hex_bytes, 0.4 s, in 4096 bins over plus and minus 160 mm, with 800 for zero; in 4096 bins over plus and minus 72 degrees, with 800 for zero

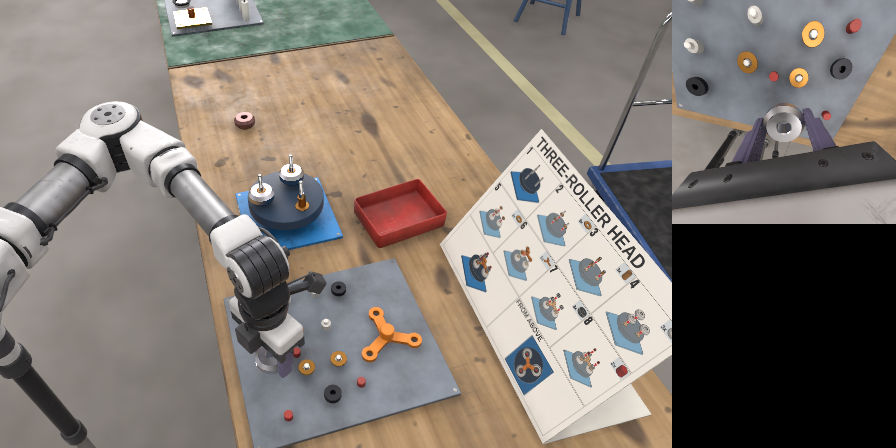R -96 781 458, 0 100 0, 72 0 -69, 51. Base. Camera 842, 0 72 69, 100 -1 0

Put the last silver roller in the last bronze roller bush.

B2757962B800800800A39800800800
